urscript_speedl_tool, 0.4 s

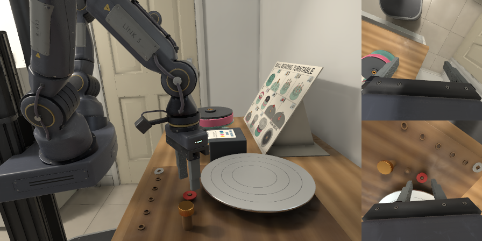R -5 266 454, 0 100 1, -45 -1 89, 46. L -106 62 1107, 0 100 0, -20 0 98, 110. Base. Camera 329, -2 28 96, 100 8 0

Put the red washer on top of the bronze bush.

speedl(in_tool([0.000, 0.000, 0.036, 0.00, 0.00, 0.00]), a=5) # right
rq_move(149) # right
speedl(in_tool([0.000, 0.000, 0.000, 0.00, 0.00, 0.00]), a=5) # left
rq_move(0) # left
set_base([0.000, 0.000, 0.000])
